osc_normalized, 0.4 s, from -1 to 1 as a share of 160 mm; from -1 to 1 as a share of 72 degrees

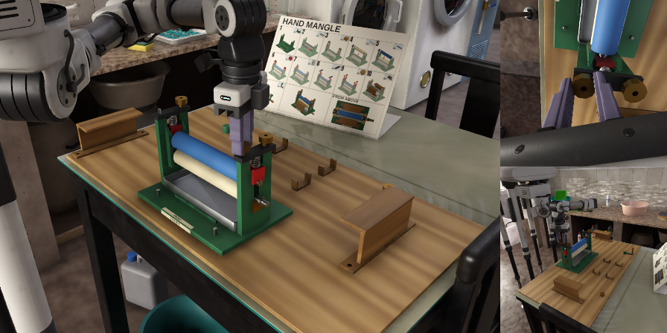R 521 -150 220, 0 0 -100, 93 36 0, 24. Base. Camera 5 -724 609, 59 64 -49, 73 -68 0

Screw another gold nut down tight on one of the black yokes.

[0.000, 0.000, 0.000, 0.001, -0.001, -0.003, 0.36, 0.000, 0.000, 0.000]
